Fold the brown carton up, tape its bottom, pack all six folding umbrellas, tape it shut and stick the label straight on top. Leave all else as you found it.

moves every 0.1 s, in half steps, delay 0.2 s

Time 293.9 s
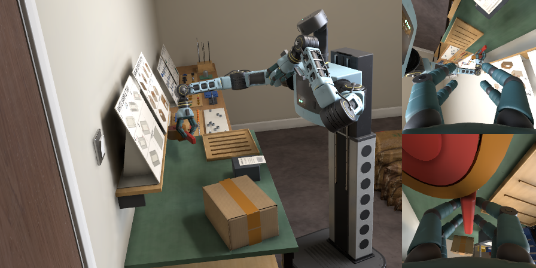C521 R460709788504592461592512538016t519484631i519516630m481514629r481483631e533658828 L563625708455567559420500439044t519530631i519470631m481470631r481530631e602639621

hold
hold
hold
R502530489505498503500
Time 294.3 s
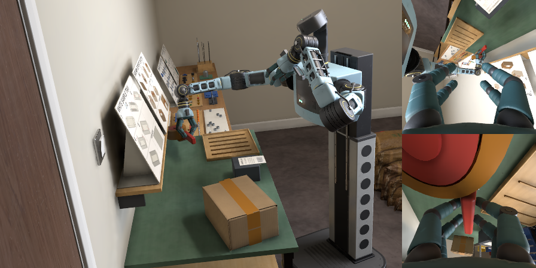C521 R460709789504592461592512538016t519484631i519516630m481514629r481483631e533658828 L563625708455567559420500440044t519530631i519469631m481470631r481530631e602639621

R499564483507498504500
R499584483
R501578491
R502560497
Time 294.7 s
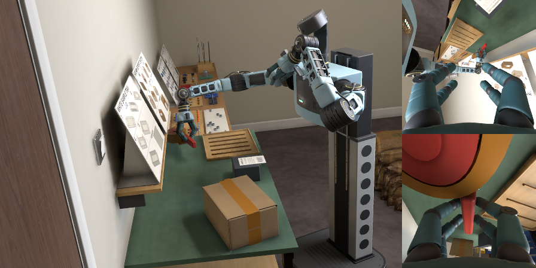C521 R460718787504593462591512539016t519484631i519517630m481514630r481483631e532661826 L563625708455567559420500439044t519530631i519469631m481470631r481530631e602639621

R504542500
R503522499
hold
R503500499
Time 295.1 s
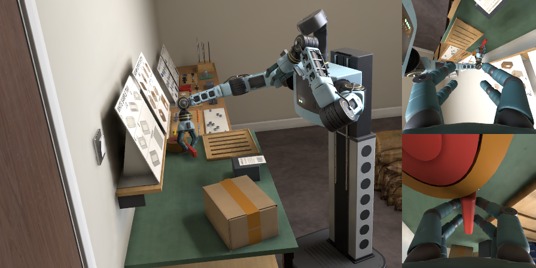C521 R460727787504593463591512539016t519484631i519516630m481514630r481483631e532664824 L563625708455567559420500440044t519530631i519469631m481470631r481530631e602639621

hold
hold
L466504524512480489500t500512500i500489500m500488500r500512501
L431512546525458475500t500524500i500477500m500477500r500524501
L400528565535438467500t500533500i500467500m500466500r500534500
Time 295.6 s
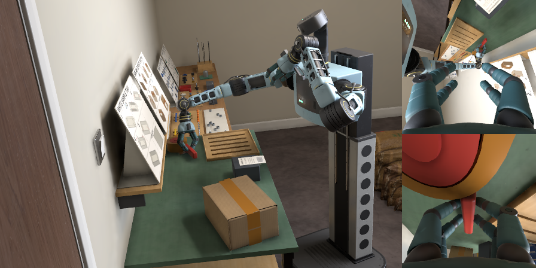C521 R460727787503593463591512539016t519485631i519517630m481514630r481483631e532664824 L562625708455567559421500439045t519530631i519469631m481470631r481530631e601639621

L394542568538426465500t500523500m500474500r500525500
L400560562541418464500t500513499i500484499m500484499r500516499
L411574553544412464500i500493499
Rm500474486r500533480 L422586541549410460500r500503499
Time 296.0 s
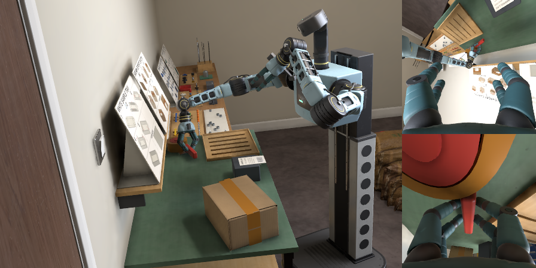C521 R460727787503593463591512539016t519485630i519517630m481514630r481483631e532664824 L544631719447566553453529417111t519564632i519437632m481436632r481563632e592636628

L435592532552410459500
L446594523554410456500
L456594517554412456500
L465592511556412455500
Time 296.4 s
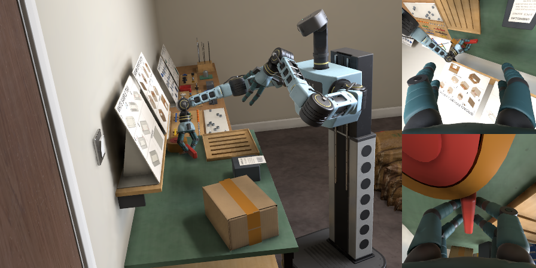C521 R460727787503593463591512539016t519485630i519517630m481515630r481483631e532664824 L533644725439566544499555416112t519565632i519434631m481435631r481566631e584638634

L471590505556410455500
L478586501555410457500
L483584497555410457500
L487580494554410458500e485548524
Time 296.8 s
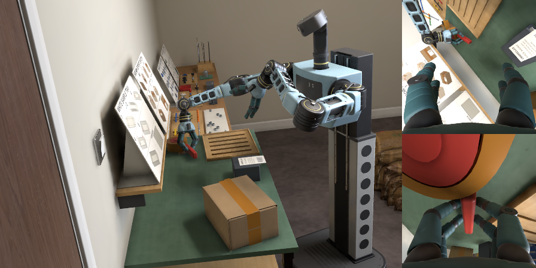C521 R460727787503593463591512539016t519485630i519517630m481515630r481483631e532664824 L526661727438571532556570456112t519565632i519434631m481435631r481566631e579646639

L491574492553408460500
L494568491549406462500
L495562490548404464500
L496554491546404465500
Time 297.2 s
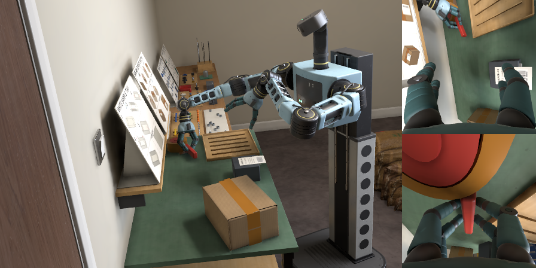C521 R460727787503593463591512539016t519485630i519517630m481515630r481483631e532664824 L524674725441577523580558513112t519565632i519434631m481435631r481566631e577654643

L499550490545402466500
L502546489541400469500
L503544488538400469500e489536540
Rt500520490i500471485m500474487 L501546487535398470500e491534537
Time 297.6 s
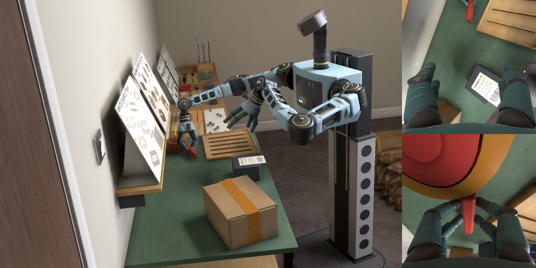C521 R460727787503593463591512539016t519485630i519517630m481515630r481483631e532664824 L523682724446583514571535561112t519565632i519434631m481435631r481566631e575662649

L503548483534398472500
L507560478529402473500
L510572469523412474500
L519588451514438481500
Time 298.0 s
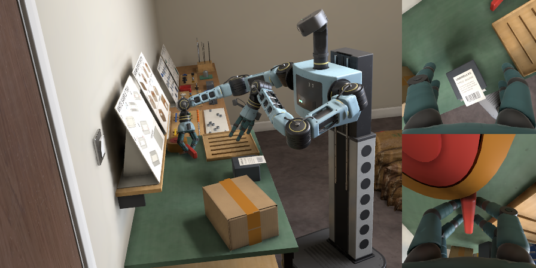C521 R460727787503593463591512539016t519485630i519517630m481515630r481483631e532664824 L523690722457590503528510596112t519565632i519434631m481435631r481566631e574669654

L525594440507466488500
L525572449502486497500
hold
hold
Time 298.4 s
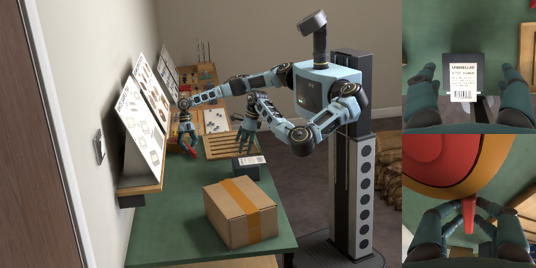C521 R460727787503593463591512539016t519485630i519517630m481515630r481483631e532664824 L526705713466594498494500600112t519565632i519434631m481435631r481566631e581677651

hold
L503500499
hold
Lt500502499i500499499m500498499r500502499
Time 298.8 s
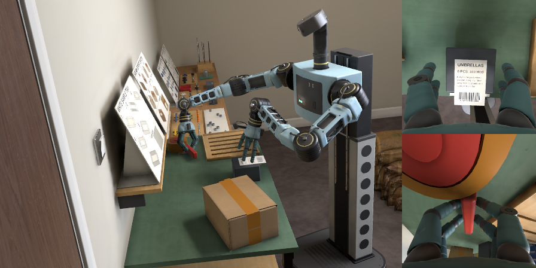C521 R460727787503593463591512539016t519485630i519517630m481515630r481483631e532664824 L527707712466594497493500600112t519565632i519434631m481435631r481566631e582678650

Lt500510496i500491496m500490496r500509496
Lt500520489i500481489m500480489r500519489
Lt500524484i500476484m500475484r500524484
Lt500519485i500479485m500480485r500520485
Li500487490
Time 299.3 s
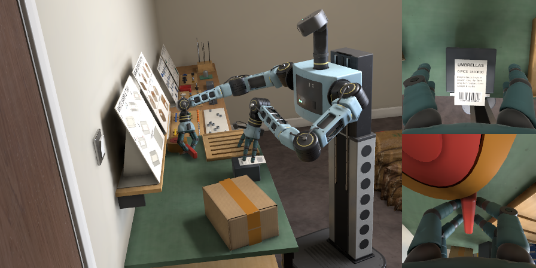C521 R460727787503593463591512539016t519485630i519517630m481515630r481483631e532664824 L527707712466594497493500600112t519587619i519415620m481414620r481586620e582678650

Lr500506495
hold
hold
L502522501500502500500t500494504i500512508m500506504r500494504e504502498
L500544504502504501500r500494504e509510496
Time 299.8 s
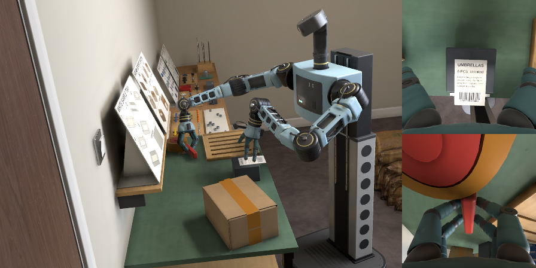C521 R460727787503593463591512539016t519485630i519517630m481515630r481483631e532664824 L527707712466594497493500600112t519592615i519405613m481407614r481593614e582678650

L500556504t500494504m500506504r500494504
L501554503502504501500t500495503i500503501m500506503r500494503
L503548499t500498501m500503502r500497502
L504546498t500493504i500509505m500511506r500489506
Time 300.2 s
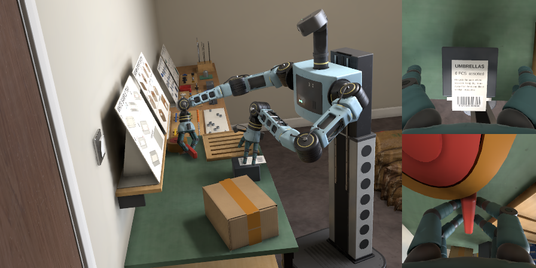C521 R460727787503593463591512539016t519485630i519517630m481515630r481483631e532664824 L526715713466594499495500600112t519585620i519417621m481415619r481586619e583680649

L504532498t500498501i500504502m500504502r500496502
Lt500493504i500511506m500511506r500489506
Lt500502499i500497498m500497498r500503498
L503500499
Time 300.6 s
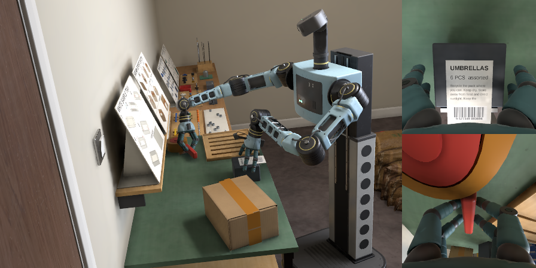C521 R460727787503593463591512539016t519485630i519517630m481515630r481483631e532664824 L526721712466594499496500600112t519580622i519422623m481421623r481579623e585683649

Lr500506497
hold
Lt500489507i500512508m500512508r500488508
Li500512508r500489507
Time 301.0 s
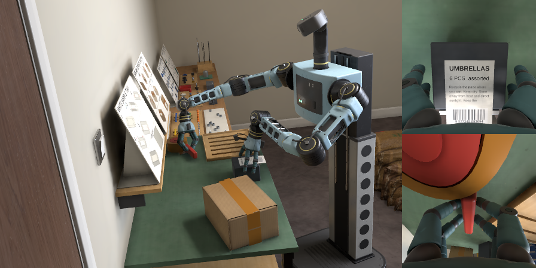C521 R460727787503593463591512539016t519485630i519517630m481515630r481483631e532664824 L526721712466594499496500600112t519582621i519419622m481419621r481582621e585683649

Lt500489507i500512508m500512508r500489507
Lt500498501i500502501m500503501r500495503
Lt500493502i500511503m500514505r500484506
Lt500484504i500525506m500529508r500469509
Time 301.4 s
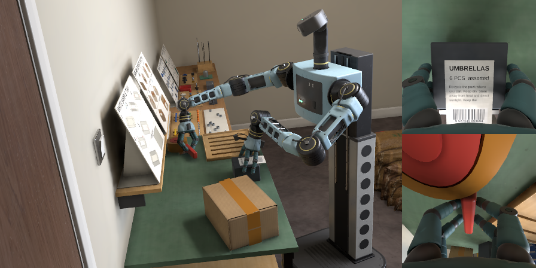C521 R460727787503593463591512539016t519485630i519517630m481515630r481483631e532664824 L526721712466594499496500600112t519571628i519429629m481425626r481577625e585683649

Lt500477505i500536506m500539508r500459509
Li500535506m500538508r500460509
Lt500483505i500530506m500533508r500465509
Lt500485505i500526506m500529508r500469509
Lt500487504i500524505m500526507r500472508
Rm500474488r500534479 Lt500488504i500522505m500524507r500473508
Li500521505r500474508
Lt500488504m500523507
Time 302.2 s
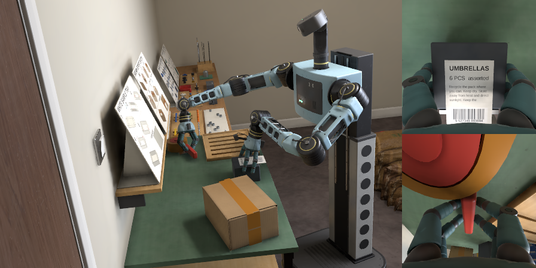C521 R460727787503593463591512539016t519485630i519517630m481515630r481483631e532664824 L526721712466594499496500600112t519568629i519433629m481428627r481573626e585683649

L504502490t500489504r500475508
L505502473
L507502448i500520505
L510502419t500486504i500520505r500472509
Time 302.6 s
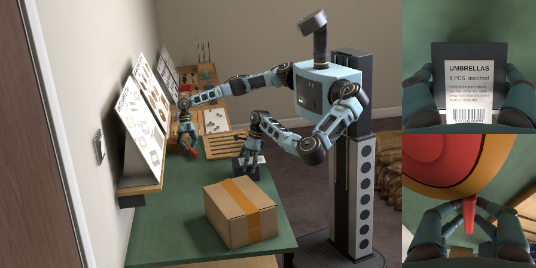C521 R460727787503593463591512539016t519485630i519517630m481515630r481483631e532664824 L527721712466594499496500600112t519570628i519434630m481430627r481575625e586683648

L511502396t500479506i500529505m500531507r500462510e547486433
L512502387500498500500t500477506i500531505m500533507r500459511e552482429
L509502383r500458511
L509504383i500530504m500532506
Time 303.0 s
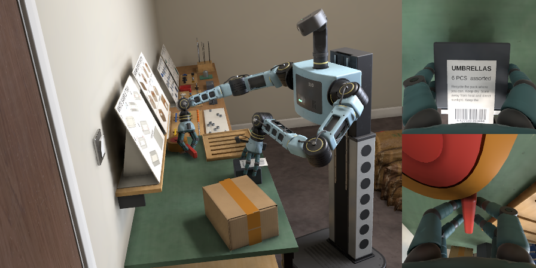C521 R460727787503593463591512539016t519485630i519517630m481515630r481483630e532664824 L528721701466594499497500600112t519572627i519437631m481434629r481578624e592681639

L510504390
L509502407
L508502430
hold
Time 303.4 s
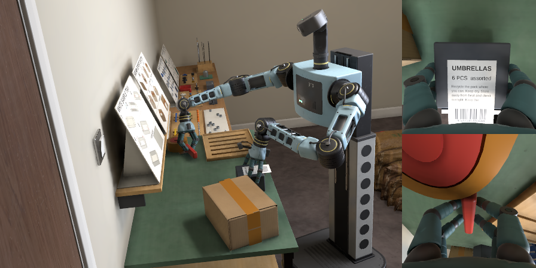C521 R460727787503593463591512539016t519485630i519517630m481515630r481483630e532664824 L529721683466594498497501600112t519572627i519438631m481434629r481578624e601679630

L504502474
hold
hold
hold
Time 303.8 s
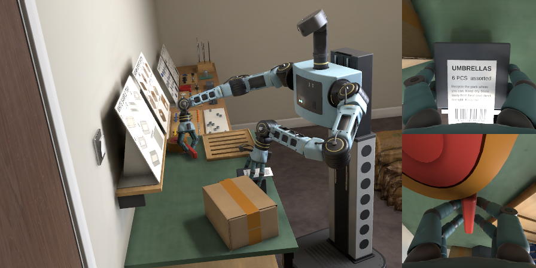C521 R460727787503593463591512539016t519485630i519517630m481515630r481483630e532664824 L530721680466594498496501600112t519572627i519437631m481434629r481577624e603678628

Lt500483505i500523504m500524505r500469510
Lt500494502i500507502m500508503r500490505
Lt500501499i500499500m500499500r500501499
Lt500503498i500497500m500497500r500502498
Lt500504498i500494499m500495499r500503498
Lt500512493i500480489m500480488r500509494
Lt500513492m500484490r500509494
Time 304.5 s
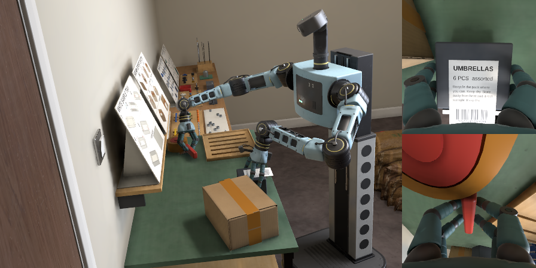C521 R460727787503593463591512539016t519485630i519517630m481515630r481483630e532664824 L530721680466594498496501600112t519577624i519434631m481431629r481583620e604678628

Lm500490493r500508494
Lt500499500i500495496r500506495
Lt500496502r500503498
L502494501r500498501
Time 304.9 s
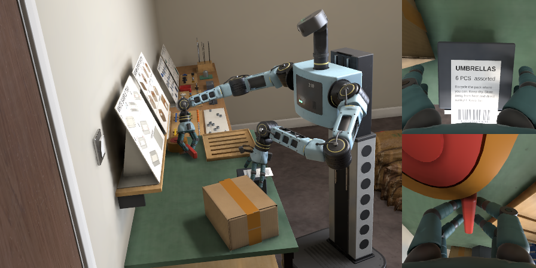C521 R460727786503593463591512539016t519485630i519517630m481515630r481483630e532664824 L530721679466594498496500600112t519585619i519417621m481417620r481591616e604678628

L503472499r500493504
L503446499r500492505
L503428499r500495503e484472495
L501424498e482468496
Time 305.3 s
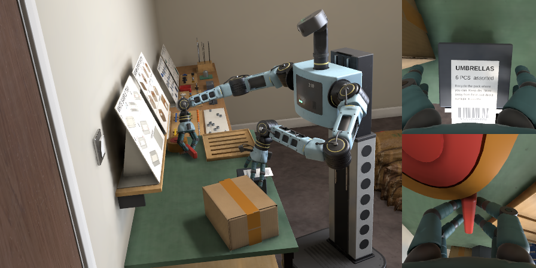C521 R460727787503593463591512539016t519485630i519517630m481515630r481483630e532664824 L530718679466594498496500600112t519583620i519418621m481417620r481585619e603677628

L501444498
L501468498
L503488499
hold
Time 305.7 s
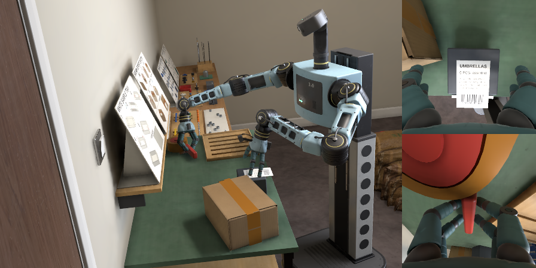C521 R460727787503593463591512539016t519485630i519517630m481515630r481484630e532664824 L530707679466594498496500600112t519583620i519418621m481417620r481584620e601673627

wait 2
Lt500500501i500499500m500501501r500499501
Lt500496504i500504503m500505504r500495504
Lt500489507i500510507m500511507r500489507
Lt500485509i500515509m500514509r500485509
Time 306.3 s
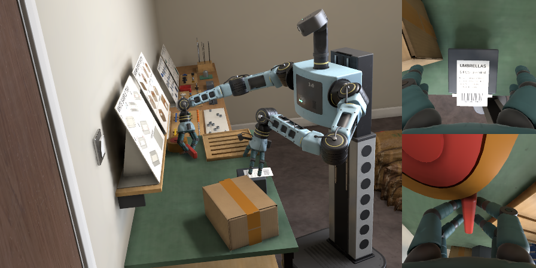C521 R460727787503593463591512539016t519485630i519517630m481515630r481484630e532664824 L530707679466594498496500600112t519582622i519418621m481418621r481582621e601672627

Lt500487507i500513508m500513508r500487508
Lm500508505
hold
hold
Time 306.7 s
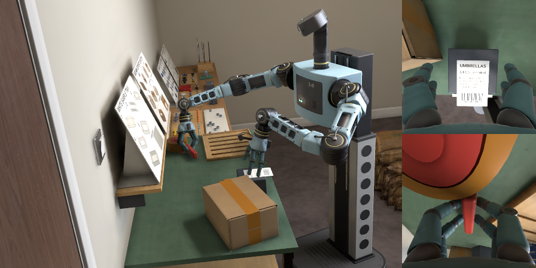C521 R460727787503593463591512539016t519485630i519517630m481515630r481484630e532664824 L530707679466594498496500600112t519567631i519432630m481432630r481568630e601672627

Lm500501500r500499500
R503500499500498500500t500510496i500484494m500486495r500518492 L503496499
Rt499500500i500501500m500500501r500499500 L503492499
Rt500498500i500502500m500502500r500498500 L503490499
Rt500496500i500504500m500504500r500497500 L503488499
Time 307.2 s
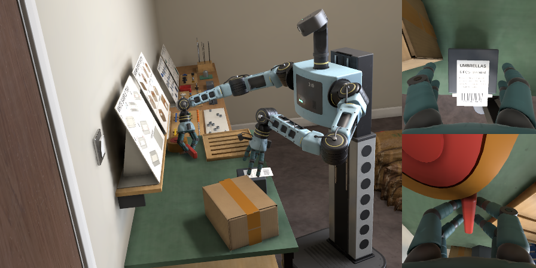C521 R460727787504593463591512539017t519484630i519518630m481516630r481482631e532664824 L530707679466594498496500600112t519566631i519434631m481434631r481566631e601672627

Rt500489500i500510500m500511500r500491500 L503486499
Rt500486500i500512500m500513500r500487500 L501486498
R503484499t500490500i500508500m500510500r500491500 L501486498
R503458499t500496500m500505500r500496500 L501486498
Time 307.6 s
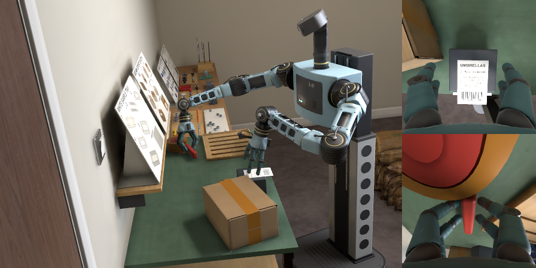C521 R460727787504593463591512540036t518474631i519526631m481525631r481474631e532664824 L530705679466594498496500600112t519566631i519434631m481434631r481566631e600672627

R508432498 L503486499
R520418498 L503486499
R545412500 L503486499
R576408503 L503486499
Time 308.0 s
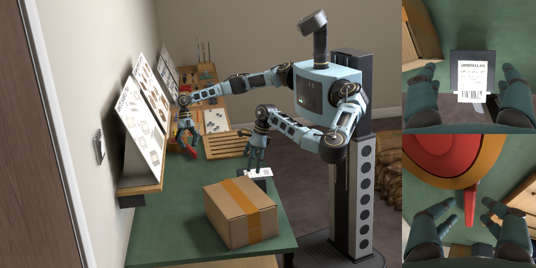C521 R461719786503593463591512539044t518470631i519530631m481529631r481470631e533661827 L530703679466594498496500600112t519566631i519434631m481434631r481566631e600671627

R581422503 L503488499
R560450502498500499500
hold
R511494497 L501500498
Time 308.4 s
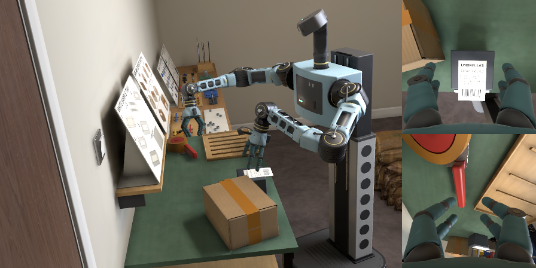C521 R471706787502593464591513539044t518470631i519530631m481529631r481470631e540656838 L530701679466594498496500600112t519566631i519434631m481434631r481566631e599670627

R504498498
hold
hold
hold
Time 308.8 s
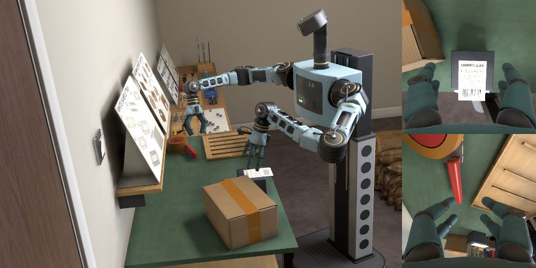C521 R472706787503593463591512539044t518470631i519530631m481529631r481470631e541655838 L529701679466594498496500600112t519566631i519434631m481434631r481566631e599670627

hold
R503498499
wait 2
B499503499
B495511497
B489524495
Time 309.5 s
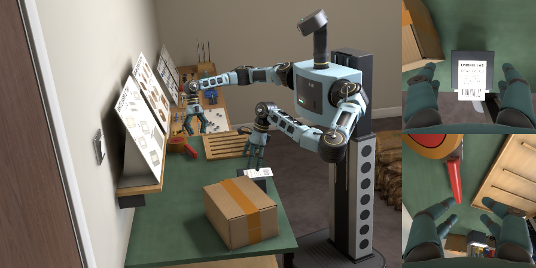C521 R473706787503593463591512539044t518470631i519530631m481529631r481470631e541655838 L530701679466594498496500600112t519566631i519434631m481434631r481566631e599670627

R508494495 B483536492
B479546490
B476553488
B475558487
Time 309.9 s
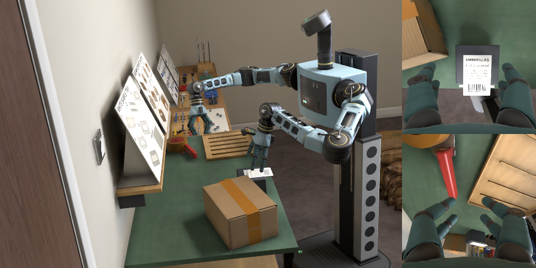C521 R482706782503593463592512538044t518470631i519530631m481529631r481470631e554655830 L537701673466594499497500600112t519566631i519434631m481434631r481566631e608670617

B474559487
B475557487
B477552488
B481544490
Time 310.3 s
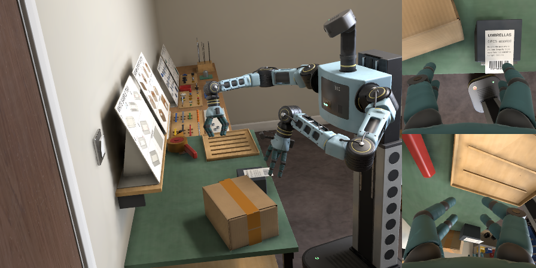C521 R502706768501593463593512534044t518470631i519530631m481529631r481470631e576655814 L553701657466594500501500600112t519566631i519434631m481434631r481566631e622670600

B485533493
B490520495
B496508498
hold
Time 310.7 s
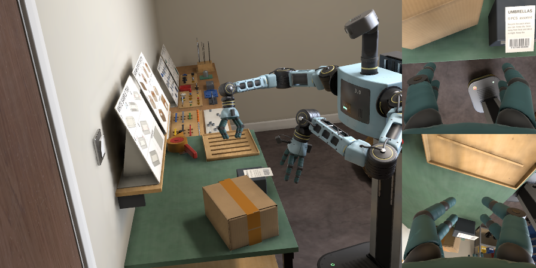C521 R517705758500593463594512532044t518470631i519530631m481529631r481470631e589655804 L565701645466594502504500600112t519566631i519434631m481434631r481566631e630670589

hold
hold
hold
hold
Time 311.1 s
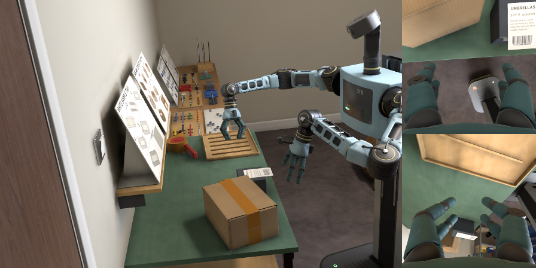C521 R516706759501593463594512532044t518470631i519530631m481529631r481470631e589655804 L564701647466594501504500600112t519566631i519434631m481434631r481566631e630670588

hold
hold
hold
hold
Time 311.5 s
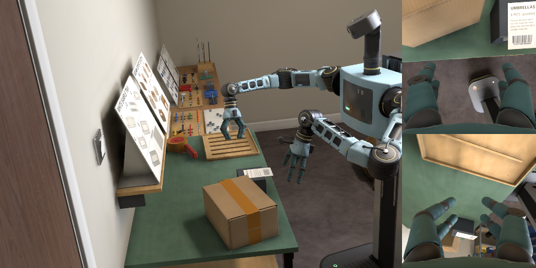C521 R517706758500593463594512532044t518470631i519530631m481529631r481470631e589655804 L565701646466594501504500600112t519566631i519434631m481434631r481566631e630670588

hold
Rr500501500 L524494458t500493500i500507500m500507500r500493500
Rt500504500i500494499m500494499r500507499 L544486419502504501500t500488500i500512500m500512500r500488500
Rt500502500i500498500m500499500r500502500 L554476399501520506500t500489500i500511500m500512500r500488500
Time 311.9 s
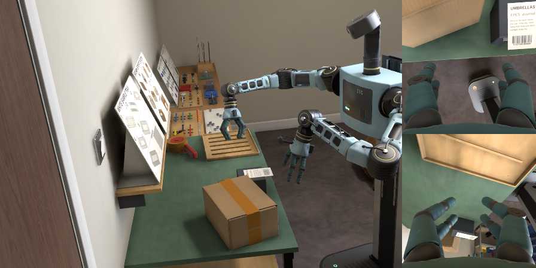C521 R517706759500593463594512532044t518470631i519530631m481529631r481470631e589655804 L565701645466594501504500600112t519564631i519435631m481435631r481565631e631670588

Rt500504499i500493499m500493499r500507499 L553468408505542510500t500489500i500510500m500511500r500489500
Rt500500501i500501501m500501501r500498501 L537466441513566520500t500489500i500510500m500511500r500489500
Rt500499501 L521472473525580532500t500489500i500510500m500511500r500489500
L506480509541578547500t500489500i500510500m500511500r500489500
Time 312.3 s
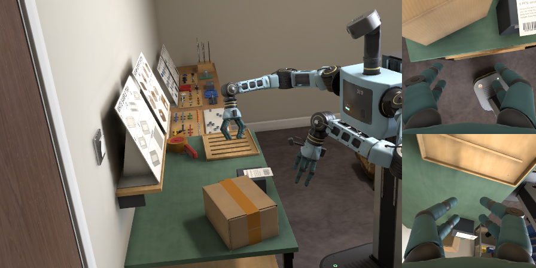C521 R517705758500593463594512532036t518473630i519525630m481525630r481475631e589655804 L573697631462592511523498597084t519549631i519449632m481450631r481550631e650665576

L496488533557562557500t500489500i500510500m500511500r500489500
L488498554573530560500t500489500i500510500m500511500r500489500
L482506567588498552500t500488500i500511500m500511500r500489500e567500499
L479518572597470537500t500488500i500511500m500512500r500488500
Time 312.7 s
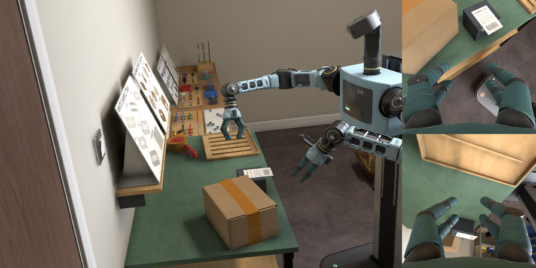C521 R517706758500593463594512532040t518472631i519528631m481527631r481472632e589655804 L572694637448566554560483578055t519533631i519462632m481464631r481536631e668661573

L479524572600454520500t500492500i500512500m500512500r500488500
L482528562592450508500t500494499i500512499m500506499r500494499
L486524557581452499500i500506499m500506499r500494499e476538511
L489522552571454495500m500502499r500498499e463532510
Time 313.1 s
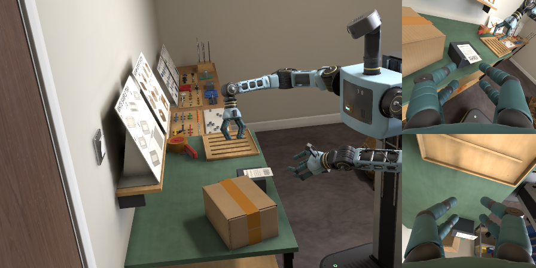C521 R517706758500593463594512532040t518472631i519528631m481527631r481472632e589655804 L569696648431530566549453573034t519524631i519474632m481475631r481525631e672667574

L488524554576450488500t500496499i500505498m500507498r500493498
L487532558582442483500t500499500i500503500m500502500r500498500
L485536566585432473500t500497499i500506499m500505499r500495499
L486540571582426466500t500501501i500500501m500499501r500501501
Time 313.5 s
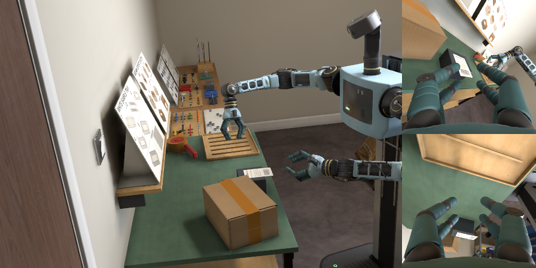C521 R517706758500593463594512532040t518472631i519528631m481527631r481472632e589655804 L566700657415507552528422556025t519520630i519479630m481480630r481520630e667675578

L482546581576420458500t500497499i500504499m500504499r500496499
L481554592570420452500t500502501i500498501m500498501r500502501
L476562606555432454500
L476566610538450462500t500502501r500502501
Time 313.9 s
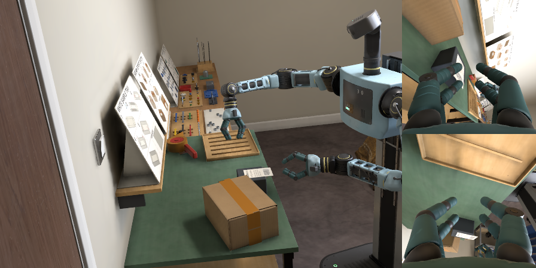C521 R517706758500593463594512532040t518472631i519528631m481527631r481472632e589655804 L561707668402510516493402520022t519519630i519481630m481481630r481519630e658698596

L484550586519470477500e461550631
L493528550
L500510519503494495500
hold
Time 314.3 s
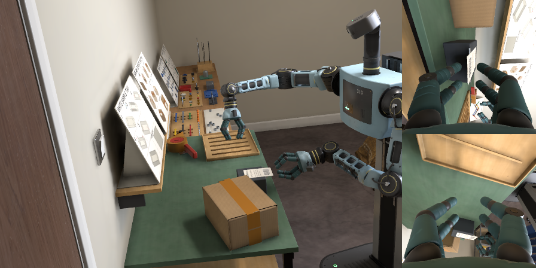C521 R517706759500593463594512532040t518472631i519528631m481527631r481472632e589655804 L558716682403525496475403500026t519521631i519479631m481479631r481521631e651709619

hold
hold
hold
hold
